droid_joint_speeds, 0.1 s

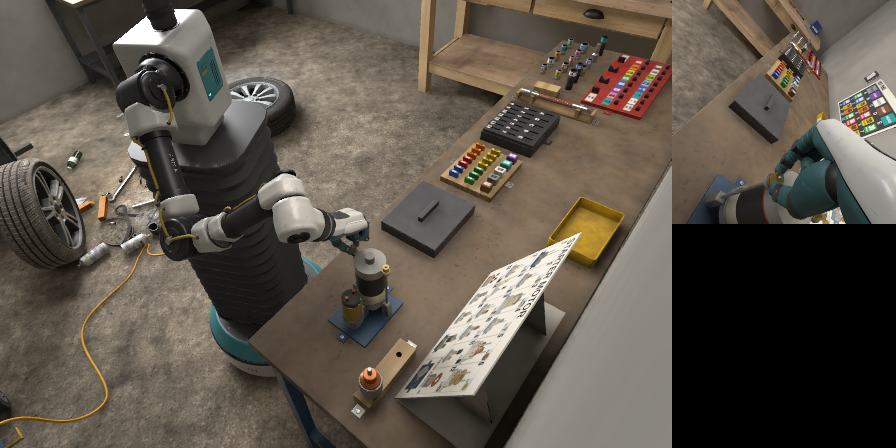R joints 25 39 103 73 -89 -47, 505 -314 203, 20 3 -98, 44 89 12, 2, tips 15 34 124, 17 57 126, 7 45 63, -10 43 56, -22 42 50. Torso joints 441. Base. Camera 705 -924 970, -24 64 -73, 96 26 -10

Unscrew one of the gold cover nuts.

[0.46, -0.09, -0.74, 0.70, -0.84, -2.10, 1.00, 0.000, 0.000, 0.000, 0.000, 0.000, 0.000, 0.000, 0.000, 0.000, 0.000, 0.000, 0.000, 0.000, 0.000, 0.000, 0.000, 0.000, 0.000, 0.00]
